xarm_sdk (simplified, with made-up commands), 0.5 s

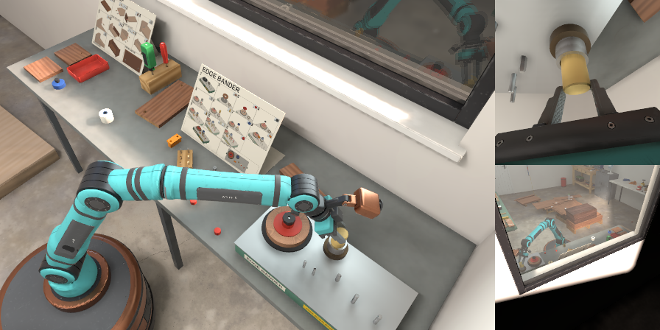R 612 -818 166, 31 -53 -79, 87 50 1, 42. Base. Camera -23 -933 1175, 51 38 -77, 62 -79 2
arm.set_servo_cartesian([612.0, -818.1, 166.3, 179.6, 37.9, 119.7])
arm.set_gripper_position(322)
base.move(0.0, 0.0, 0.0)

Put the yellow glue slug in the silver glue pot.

arm.set_servo_cartesian([612.3, -818.0, 151.3, 179.6, 37.9, 119.6])
arm.set_gripper_position(245)
